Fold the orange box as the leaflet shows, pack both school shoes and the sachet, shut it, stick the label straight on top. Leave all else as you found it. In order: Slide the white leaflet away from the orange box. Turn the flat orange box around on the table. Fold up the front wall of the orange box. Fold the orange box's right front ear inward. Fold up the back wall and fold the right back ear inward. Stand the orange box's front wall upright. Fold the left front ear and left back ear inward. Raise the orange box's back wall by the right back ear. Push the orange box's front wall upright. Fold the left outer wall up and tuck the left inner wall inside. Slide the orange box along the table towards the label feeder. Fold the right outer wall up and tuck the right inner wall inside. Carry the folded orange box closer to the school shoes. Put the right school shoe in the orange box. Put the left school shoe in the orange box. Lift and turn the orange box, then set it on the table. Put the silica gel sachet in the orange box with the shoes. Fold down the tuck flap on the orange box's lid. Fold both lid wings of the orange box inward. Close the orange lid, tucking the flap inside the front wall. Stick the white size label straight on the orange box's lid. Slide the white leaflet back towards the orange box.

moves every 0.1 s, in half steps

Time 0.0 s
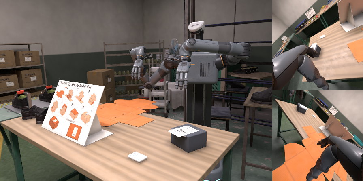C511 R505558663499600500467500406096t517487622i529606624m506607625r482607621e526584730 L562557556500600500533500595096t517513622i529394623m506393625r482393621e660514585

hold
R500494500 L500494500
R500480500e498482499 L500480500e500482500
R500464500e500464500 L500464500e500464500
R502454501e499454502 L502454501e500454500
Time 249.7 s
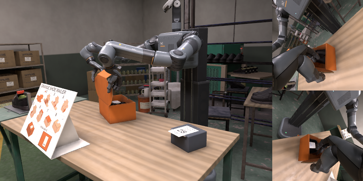C511 R430556629488595471596504473050t517513624i527580625m506580625r484580621e473521705 L466558547471595510454495411051t517488624i527420625m506420625r484420621e550520530

R513498503489518501500t500504500i500495500m500495500r500495500 L514498505508484509500t500496500i500505500m500505500r500505500
R513500503489518501500t500504500i500495500m500495500r500495500 L512500504507484511500t500496500i500505500m500505500r500505500
R516502502489516501500t500504500i500495500m500495500r500495500 L512500507505482509500t500496500i499506500m500505500r500505500
R517500501486516505500t500504500i500495500m500495500r500495500 L514500511507482511500t500496500i499506500m500505500r500505500
R521500499484518505500t500499500i500495500m500495500r500495500 L513500515507484513500t500501500i499506500m500506500r500505500
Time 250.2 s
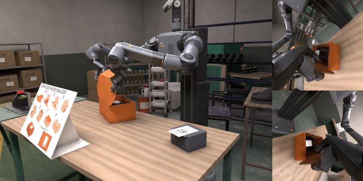C511 R434556629479591463590503457038t517518624i526572625m506573625r485573621e478525715 L469558549460591511469497405039t517483624i526428625m506428625r485428621e562525527

R524498498484518505500i500495500m500495500r500496500 L514500518506484515500i499506500m500506500r500505500
R525498497485518506500i500495500m500495500r500496500 L514500521506482515500i499506500m500506500r500505500
R524500496485522506500i500495500m500495500r500496500 L513500523505478516500i499507500m500506500r500499500
R522502494487526507500i500495500m500495500r500496500 L511500521505474516500i499507500m500506500r500498500
R522500492488530509500i500495500m500495500r500501500 L507500523503470515500i499507500m500506500r500498500e556510496
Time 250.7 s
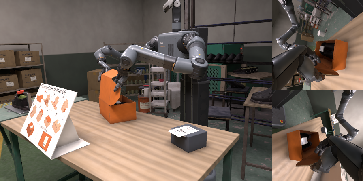C511 R440556627466584457579502439035t516513624i525565625m506565625r486568621e487530727 L471558554446584505490499401033t516487624i525438625m506437625r485429621e576530525

R521498489488532509500i500495500m500495500 L507498523502468514500i499507500m500506500
R521500486487532510500i500495500m500495500 L505500526501468516500i499507500m500506500
R519500482487534510500i500495500m500495500 L502500527502466517500i499507500m500506500
R518500476490536510500i499495500m500495500 L497500530501464516500i499506499m500506500
R518502471493538512500i499494500m500495500 L493502532496462515500t501491499i500505498m500502499r500501500
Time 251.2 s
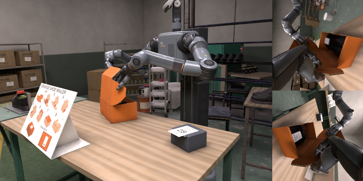C511 R444556623445575463556500417027t516513624i524557625m506557625r485569621e496533735 L471557561436576485521499402023t516487624i524448625m506446625r485430621e589533526

R517502465493538512500i499494500m500495500 L486502535495462514500t502481497i499508496m500502497r500502500
R517502462493540512500t501506500i500499500m500499500 L483502538496462515500t502473495i499511495m500504497r500503499
R519504466493538515500t501515498i500496497m500498498r500499500 L489502537495462516500t502475494i499511495m500505497r500504499
R526508477491532518500t502525495i499491495m500496497r500498500 L499506534494468521500t502479494m500506498
R535520497488520526500t503528493i499488494m500495496r500497499 L518518529492480527500t502482495i499510496m500506499
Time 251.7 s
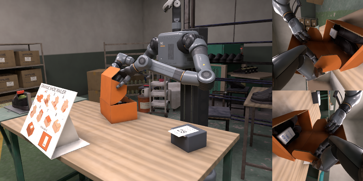C511 R449556616426564478528499404005t517527622i524547621m506551623r486568621e504548728 L469558569433564462551501414000t517470622i523456622m506453621r486434620e591547536

R545534514484508533500t502521494i499492496m500496498r500497499 L540534524487492533500i499512495m500505500r500502500
R547542521483502535500t502517495i499492498m500494499 L548546520486498535500t502481494m500504500
R542548520484500533500i499490497 L542552518486500535500t503479493i499512494m500505499
R533554516485498532500t502516495i499488496m500495499r500499500 L534558511485500532500t503477493m500505499r500501500
R527560514487498530500t503519494i499487495m500494499 L529562508488502529500r500502500
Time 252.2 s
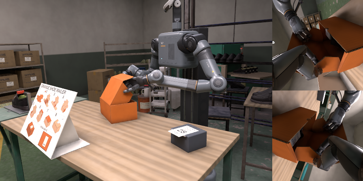C511 R459565620412538471528492404000t516531622i523545622m506547622r486566620e536558732 L479566573419538456550507414000t516470622i523457622m506455623r486436620e614559556

R521564512488500529500t503521494m500494499 L524568506489502527500
R515564509490500525500t504522493i499488494r500499500 L518568504490500525500m500506497
R508544503495500514500t504524492m500494498 L510548500493500515500
R500520500499500504500
Lt506478492m500508496r500501500
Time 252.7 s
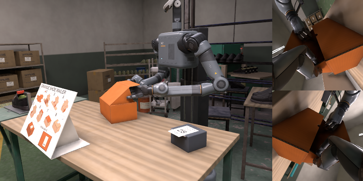C511 R463575622407518468531489405000t516531623i523544623m506546624r486564620e557561725 L483576574413518455547511413000t515469623i523457622m506454624r486438620e623562573

hold
hold
Rt503517495i499491496m500495497 L498506499t504484496i499509496m500506497r500501500
R498500499t501506499i500497499m500498499 L498504499t501494499i500503499m500502499r500501500
R500498500t500499500i500501500m500501500r500501500 L498502499t500501500i500499500m500499500r500499500
R504498501r500502500 L504498501r500497500
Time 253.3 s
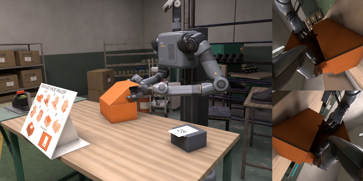C511 R463575622407519468531490405001t515528623i523544622m506547624r486565620e557561726 L483576575413519455548510413000t515472623i523456622m506453624r486438620e624562572

R528496506t500499499i500503501m500502500r500503500 L525496514t500501500i500498501m500498500r500496500
R554494519t501499499i500504501m500503500r500503500 L548496527t500502500i500496501m500497500r500496500
R566492536t501497499i501511501m500508500r499506500 L568494527t501504499i501490501m500492500r499494500
R565494550t502492500i502523502m500516501r499511501 L581496517t502509500i502479502m500484501r499489501
R553502569t501491501r499510501 L586502493t502513500i502478502m500480501r499485501
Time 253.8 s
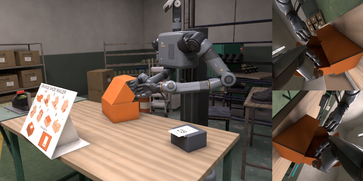C511 R477574631407519468531489405020t517522623i525558624m506559624r485575620e571553731 L499575579413520455548511413021t516479623i524443624m506441624r485428621e637555579

R537508579t501496501i501515501m500512501r500505501 L583508478t501509501i502481501m500486500
R518506552t500501500 L550506481t500502500i501489500m500490500r500496500
R505502516t500505500m500504500r500498500 L516502492t500497500r500501500
Rt500505500r500496500 Lt500495500r500503500
Rt500505501r500495500 Lt500496500i500499500r500504500
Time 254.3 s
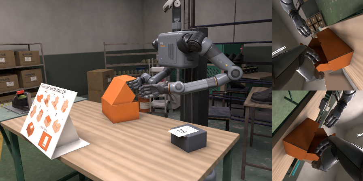C511 R480575640407519468531489405028t517523623i525568625m506568625r485575621e579544736 L508576576413520455548511413038t517482623i526428625m506427625r485422621e647546581

Rr500495500 Lt500497500r500504500
Rr500496500 Lr500504500
R496500502492498491500t500501500i500499500m500499500r500496500 L502506474505494496500t500505500i501493500m500493500r500497500
R486500502478492476500t500501500r500496500 L506514427517484488500t500511500i501488500m500488500r499490500
R478500503470486464500 L504514394526476482500t500516500i501484500m500484500r499486500
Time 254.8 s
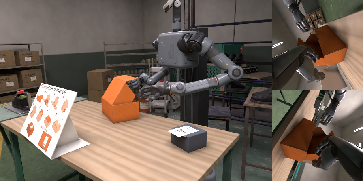C511 R480575640410524464532480407025t517526624i525567625m506567625r485569621e575544739 L509578569416526452553514416047t517485623i526421625m506421625r485421621e647546579

R474500505469484458500 L495506382532472482500i501489500m500489500r499489500
R474502508472484455500 L481494384538466481500
R474504510474484455500 L466482390544462479500
R471504511477484454500 L445462414549460480500e429546458
R470504509480484451500 L423438455550460481500
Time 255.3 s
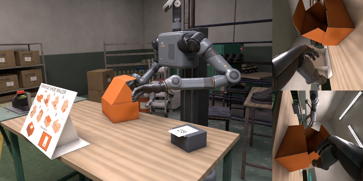C511 R473576641432546442529444422024t517526624i525567625m506567625r486567621e551538752 L503576539441559445579528445070t517497623i527410625m506410625r484410621e637551566

R468506508482486451500e402458525 L412420495551462484500
R469506504485486451500e405460515 L410414524547466486500
R468504495488486450500e406464503 L418418547543468488500
R468504485491486447500 L427424565537470488500
R469502478493488447500 L440434580535474487500
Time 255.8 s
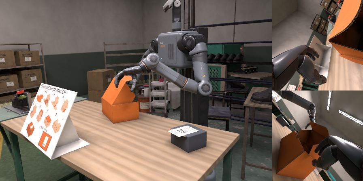C511 R465578640472563428503425434024t517526624i525567625m506567625r486567621e525528755 L480554549468587463595530489070t517497623i527410625m506410625r484410621e596566564

R468500473495490445500 L452440592534476489500
R476500476499492456500 L464448601533474490500e381490516
R489500489500496480500 L477456608531474489500e398478497
L491466609530476488500e414468484
R504498501500500500500 L502474611527476488500e425468489
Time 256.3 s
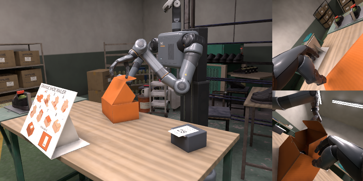C511 R461578636491567426487426434024t517526624i525567625m506567625r486567621e511524751 L473542578485598484596518520070t517497623i527410625m506410625r484410621e565563566

R503498500 L511482613525476487500e431466492
L516490616525476487500e432462493
L515494588519482489500e451470495
L509498540e476486499
Le496498499
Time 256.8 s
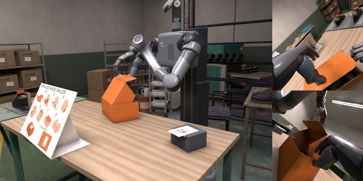C511 R461578637491567426487426434024t517526624i525567625m506567625r486567621e511524751 L477540600494600497593507536070t517497623i527410625m506410625r484410621e550555565

L501500498
L501500498502500501500
L500500500
hold
R502508497 L497510500
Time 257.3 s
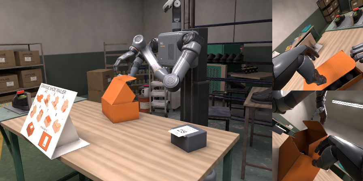C511 R461578636491567426487426434024t517526624i525567625m506567625r486567621e511524751 L477540600493600497593507536070t517497623i527410625m506410625r484410621e551555565

R505520494 L494528501
R505528491 L497540500499502502500
R503532492500502500500 L503542502499502504500
R505524494 L509540505498500509500
R504512498 L514540505496500512500
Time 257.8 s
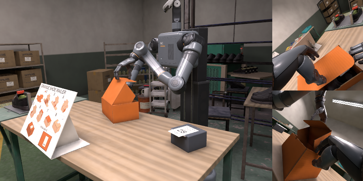C511 R462585635491567426487426434024t517526624i525567625m506567625r486567621e512530749 L477551601489599496593512536070t517497623i527410625m506410625r484410621e558559563

L509540505493500515500
L498540499492500519500
L489542494492500524500
L489544494492500524500
L492544497493500522500t500498501e540500475
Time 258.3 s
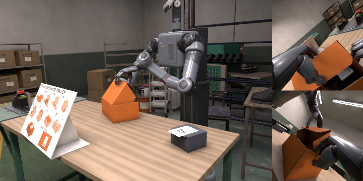C511 R463585635491567426487426434024t517526624i525567625m506567625r486567621e512530749 L476562600470595489589532534071t517498623i528410625m506410625r484410621e570561557

L494546498492500519500
L497546498495500514500
L497546498
L497542498502496497500t501500500r500501500
L497534498505492486500t500496500i500503500m500502500r500505500
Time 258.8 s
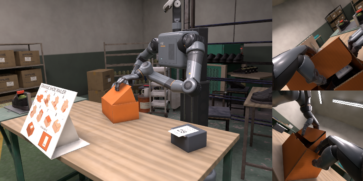C511 R463585635491567426487426434024t517526624i525567625m506567625r486567621e512530749 L475573600465593487586537534073t517499624i528409625m506409625r484410621e577562555

L501528498506492482500t500493500i500504500
L507526501506494482500r500501500
R498500499 L507522501505496486500r500501500
hold
L501508496
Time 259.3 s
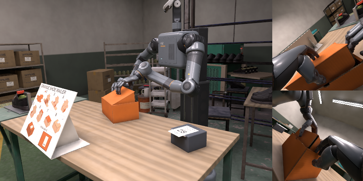C511 R463585635491567426487426434024t517526624i525567625m506567625r486567621e512530749 L477577600475596489588528538069t516496624i527411625m506410624r484413621e576563558

Lt501497500
Lt501498500i500501500m500502500
Lt500499500i500500501m500501500
Lt500499500
R500500497 Lr500499500
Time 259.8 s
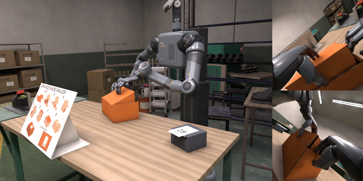C511 R463585635491567426487426434024t517526624i525567625m506567625r486567621e512530749 L477577600475596489588528538073t517499623i527410625m506409624r484413621e576563558

Lt500496501i500501500
Lt500492501i500503500m500503500
R498500499 Lt500491501r500501500
hold
Lt500493500
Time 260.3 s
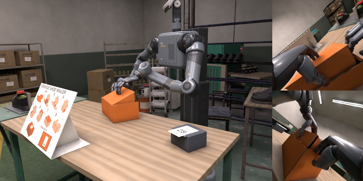C511 R463585635491567426487426434024t517526624i525567625m506567625r486567621e512530749 L477577600475596489588527538071t517498624i527411625m506409624r484413621e576563558

hold
hold
R499480507t500504500i500497500m500497500r500497500 L507502501505498491500t500496500i500502500m500502500
R500458520t500504499i500499500m500499500r500495500 L515504507509498482500t500499500i500501500m500501500e491500508
R502450542t501512497i500494499m500497499 L517512508509498479500t500501500i500500501m500501500r500499500
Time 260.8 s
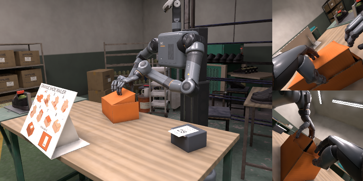C511 R462579637491567426487426434019t517530623i525565625m506565625r486564621e512526751 L479577601482598492590519540071t517496624i528410625m506408624r484413621e576563559

R506450558t500501500i500499500m500499500 L512520507508500481500t500503500i500499500m500499500r500498500
R507468543t500507498i500495499m500497499 L511528506509500482500t500504500i500499500r500497500
Rt499497501i500499500m500499500 L506526505508500483500t500504500i500498500m500499500r500497500
Rt500502500i500498500 L502520501504500488500t500505500i500496500m500499500r500496500
Rt501508498i500495499m500498500
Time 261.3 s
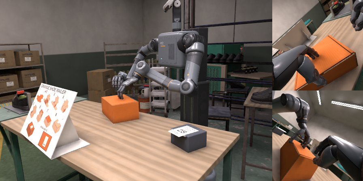C511 R463574644491567426487426434011t517534623i525561624m506563624r486562621e515516755 L481583602495600497591506541081t516502624i528406625m506404624r483409621e575564562

Rt500499500i500501500m500501500
Rt500495501m500499500 Lm500499501
Rt499493502m500500501
Ri500501501
hold
L498506499
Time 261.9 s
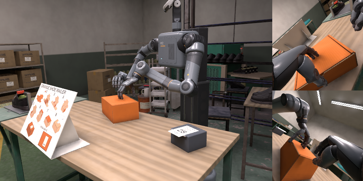C511 R464574645491567426487426434014t517531624i525562625m506563625r486562621e515516755 L481583602495600497591506541083t516503624i528405625m506403624r483408621e575564562

L497508498
L495510496
L491506495
L480504490
L468504485m500497501
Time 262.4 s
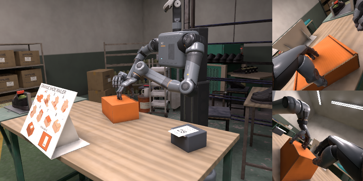C511 R464574645491567426487426434014t517531624i525562625m506563625r486562621e515516755 L478583601494600497591506541082t516503624i528405625m506406624r483408621e574564562

L467504484m500496501
L473504486
L483498489m500494501
L492484494t501498500m500494500
L499452494t501498501e482494494
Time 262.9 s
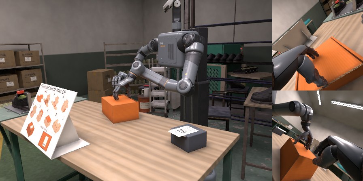C511 R463574644491567426487426434014t517531624i525562625m506563625r486562621e515516755 L474581599495600498591505541084t517503623i528405625m506401625r483408621e570563562

L505426496t500499500m500500499r500496500e476490494
L507446498m500502500r500495500
Lt500501500i500499500
Lt500501500
hold
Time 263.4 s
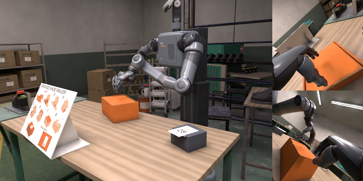C511 R463574644491567426487426434014t517531624i525562625m506563625r486562621e515516755 L475572598495600498591505541084t517504624i528404625m506403625r483403621e567561561

hold
hold
L512498474502500497500t500495500i500504500m500506500r500505500
L525496446503500492500t500490500i499510500m500511500r501511500
L535498426505498491500t500489500i499510500m500512500r501512500
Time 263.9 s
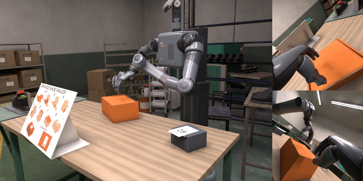C511 R463574645491567426487426434014t517531624i525562625m506563625r486562621e515516755 L478571591499600499591501541069t517496624i527410625m506411625r484411621e570561559

L539500414506498489500t500490500i499510500m500512500r501512500
L545500400507498488500t500490500i499510500m500512500r501512500e559490460
L550500390505498486500t500490500i499510500m500512500r501512500e566486458
L556502379505498486500t500491500i499511500m500511500r501511500e571484461
L561502373505498486500t500491500i499506500m500505500r500505500e573480465
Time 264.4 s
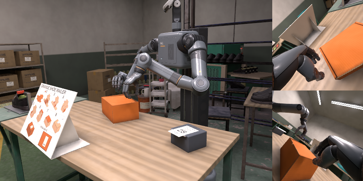C511 R463574645491567426487426434014t517531624i525562625m506563625r486562621e515516755 L492571562510599506590488542038t517482624i526426625m506429625r485429621e587559549

L562502368505498486500t500496500i499506500m500504500r500504500
L562502368505498486500t500495499i500506499m500503499
L559504371507498485500t500499500i500503500m500501500r500501500
L559504371507496485500t500496499i500503499m500501500
L559506371504496485500t501490498i500505499m500503500
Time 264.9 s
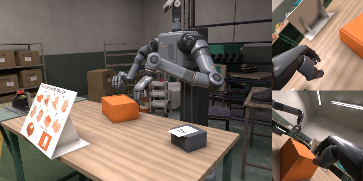C511 R463574645491567426487426434014t517531624i525562625m506563625r486562621e515516755 L508572530521597512587475543029t517477624i525432625m506431624r485431621e602552542

L561508370504498485500t500499500i500499500m500499500
L563510369505498486500m500499500
L561512373505498486500
L557512377507498485500
L551512385505498486500
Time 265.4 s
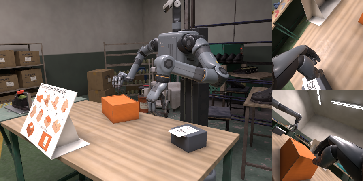C511 R463574644491567426487426434014t517531624i525562625m506563625r486562621e515516755 L526574492535592520581460542028t517475623i526431625m506431624r485431621e606544535

L546512399504498488500
L542512414504498488500
L535512426503500490500
L528512441502500491500
L516506467
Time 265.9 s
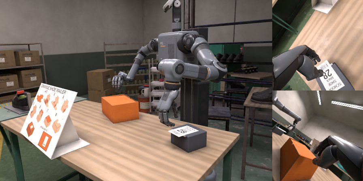C511 R463574644491567426487426434014t517531624i525562625m506563625r486562621e515516755 L536577472543587524577451541028t517476623i526431625m506431624r485431621e601537528

L505502491
L500500500
hold
L498506499501500498500
L494540498506500489500
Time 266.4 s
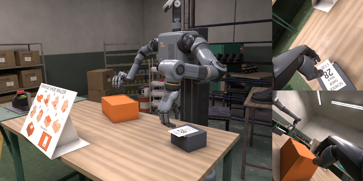C511 R464574645491567426487426434014t517531624i525562625m506563625r486562621e515516755 L536579471544587524576450541028t517476623i526431625m506431624r485431621e600536528

L490572497512500479500
L490570497514498475500
L494550498513498477500
L506530505510500480500
L518514509507500485500
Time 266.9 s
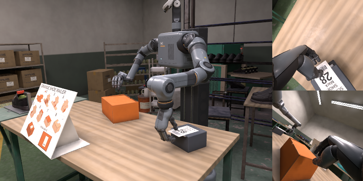C511 R463574644491567426487426434014t517531624i525562625m506563625r486562621e515516755 L536592472560572534563431535028t517476623i526431625m506431624r485431621e584535527

L517504508503500492500
hold
hold
L497500500
hold
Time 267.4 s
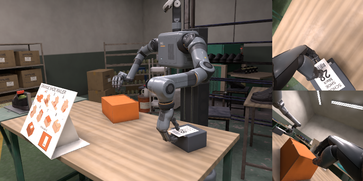C511 R463574644491567426487426434014t517531624i525562625m506563625r486562621e515516755 L538593472561571535562429534028t517476623i526431625m506431624r485431621e585535527

hold
Lt500495500i500505500m500505500r500505500
hold
Lt500495500i499506500m500505500r500505500
Lt500496500i499506500m500505500r500505500
Lt500496500i499506500m500505500r500505500
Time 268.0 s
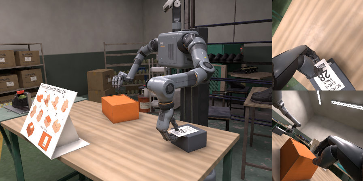C511 R463574644491567426487426434014t517531624i525562625m506563625r486562621e515516755 L538593472561571535562429534016t517470623i525438625m506437625r486437621e585535527

Lt500496500i499506500m500505500r500506500
Lt500496500i499506500m500505500r500506500
Lt500496500i499506500m500505500r501506500
Lt500496500i499506499m500505500r501506500
Lt500499500i500502499m500503500r500505500
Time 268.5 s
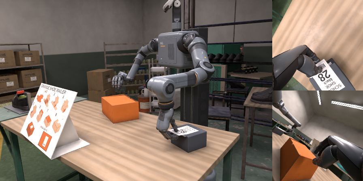C511 R463574644491567426487426434014t517531624i525562625m506563625r486562621e515516755 L538592472561571535562429534004t517466624i524446625m506445625r487446621e584535527

Lt501495498i500504498m500500499r500505500
Lt501489497i500505498m500501499
Lt501486495i499507497m500501498
Lt501487496
Li499507498m500502499r500502500
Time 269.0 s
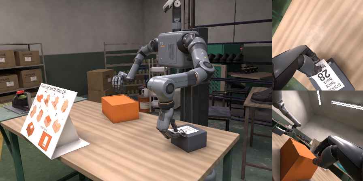C511 R463574645491567426487426434014t517531624i525562625m506563625r486562621e515516755 L538592473562571535562429534000t517463623i524448624m506447623r487451621e585535527

hold
hold
hold
Lt502487496
L501500498
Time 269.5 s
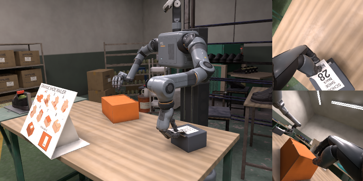C511 R463574645491567426487426434014t517531624i525562625m506563625r486562621e515516755 L538592472562571535562429534000t516463623i524449624m506447623r487452621e584535527

hold
L500500500
L500496500
L503488500
L504476501
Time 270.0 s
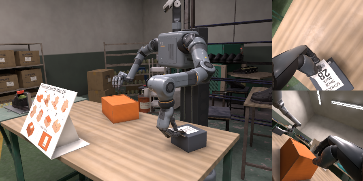C511 R463574644491567426487426434014t517531624i525562625m506563625r486562621e515516755 L538591473562571535562429534000t517462623i524449624m506447623r487452621e585535527

L506466502m500503499
L504458501
L504448501
L500434500
L494416495
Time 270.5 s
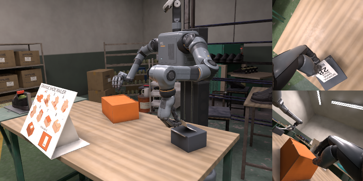C511 R463574644491567426487426434014t517531624i525562625m506563625r486562621e515516755 L539578473561571535562430534000t517461623i524449624m506447624r487452621e589532525

L491428495e495466484
L494462498
L500492500
hold
hold
